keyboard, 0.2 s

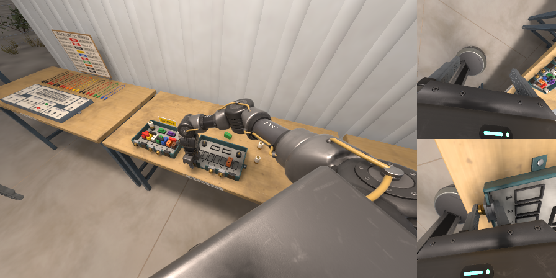R -88 724 447, 0 100 0, 36 0 93, 31. L -506 385 79, 0 100 0, 7 0 100, 110. Base. Head -28 49. Camera 758, 0 75 66, 100 0 0

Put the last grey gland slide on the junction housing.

R> x31
